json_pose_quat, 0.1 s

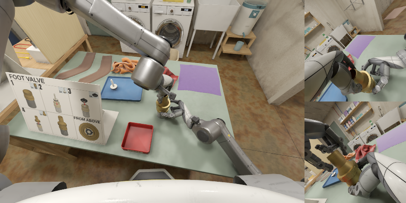R 465 -70 76, 25 92 -31, 97 -26 0, 56, tips 13 18 134, 25 90 138, 7 92 135, -11 46 61. L 471 -68 160, 1 1 -100, -83 56 0, 27, tips 14 -21 134, 16 -81 135, 6 -47 80, -11 -44 71. Camera 128 -3 591, 59 -2 -80, -3 -100 0
{"right": {"position": [0.465, -0.070, 0.076], "rotation": [0.357, -0.642, -0.492, -0.467], "gripper": 0.056, "thumb": [0.013, 0.018, 0.134], "index": [0.025, 0.090, 0.138], "middle": [0.007, 0.092, 0.135], "ring": [-0.011, 0.046, 0.061]}, "left": {"position": [0.471, -0.068, 0.160], "rotation": [0.005, -0.469, 0.883, 0.004], "gripper": 0.027, "thumb": [0.014, -0.021, 0.134], "index": [0.016, -0.081, 0.135], "middle": [0.006, -0.047, 0.080], "ring": [-0.011, -0.044, 0.071]}}

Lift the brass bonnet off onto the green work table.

{"right": {"position": [0.465, -0.070, 0.077], "rotation": [0.358, -0.642, -0.492, -0.467], "gripper": 0.041, "thumb": [0.009, 0.062, 0.119], "index": [0.025, 0.082, 0.138], "middle": [0.007, 0.060, 0.126]}, "left": {"position": [0.471, -0.068, 0.163], "rotation": [0.001, -0.353, 0.935, -0.004]}}
